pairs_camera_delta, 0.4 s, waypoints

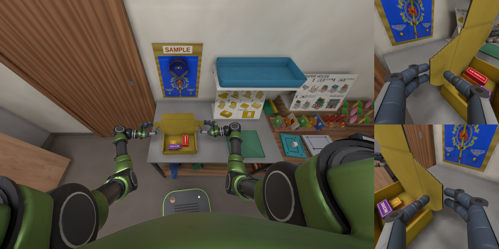R 107 6 921, -68 -33 65, 68 -62 40, 27, tips 0 -22 145, 12 22 146, -12 22 146. L -229 15 914, 64 -37 68, 72 58 -37, 27, tips 0 22 144, 12 -23 146, -12 -22 146. Base. Head -6 57. Camera 1725, 0 -54 -84

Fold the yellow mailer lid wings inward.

R: position x=-4 y=+0 z=+0 rotation rx=+0.0 ry=-0.3 rz=-0.4 grip=-3 thumb thumb_x=+0 thumb_y=+4 thumb_z=+1 index index_x=+0 index_y=-4 index_z=+1 middle middle_x=+0 middle_y=-4 middle_z=+1 | L: position x=+4 y=-1 z=+0 rotation rx=+0.0 ry=+0.0 rz=+0.3 grip=-2 thumb thumb_x=+0 thumb_y=-3 thumb_z=+1 index index_x=+0 index_y=+3 index_z=+1 middle middle_x=+0 middle_y=+4 middle_z=+1 | base forward=+0 left=+0 turn_left=+0.0 | head pan=+0.2 tilt=+0.0
